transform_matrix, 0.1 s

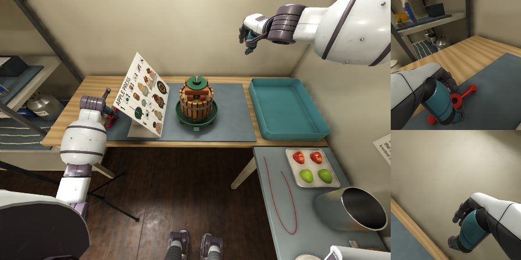R 829 -144 401, 46 0 -89, 84 33 44, 38, tips 22 29 153, 30 87 155, 5 87 155. L 645 574 42, 32 -17 -93, -20 -97 10, 53, tips 21 -22 153, 30 -95 155, 6 -95 155. Base. Head 6 56. Camera 129 7 733, 56 6 -83, 11 -99 0
right matrix: -0.287 0.838 0.464 0.829 0.945 0.326 -0.004 -0.144 -0.154 0.437 -0.886 0.401; gripper: 0.038; thumb: 0.022 0.029 0.153; index: 0.030 0.087 0.155; middle: 0.005 0.087 0.155
left matrix: 0.926 -0.202 0.320 0.645 -0.155 -0.974 -0.166 0.574 0.345 0.104 -0.933 0.042; gripper: 0.053; thumb: 0.021 -0.022 0.153; index: 0.030 -0.095 0.155; middle: 0.006 -0.095 0.155
base: 0.000 0.000 0.000
head: 0.105 0.978

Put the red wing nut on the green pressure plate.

right thumb: 0.021 0.028 0.153; index: 0.030 0.086 0.155
left gripper: 0.045; thumb: 0.021 -0.026 0.153; index: 0.030 -0.090 0.155; middle: 0.006 -0.090 0.155
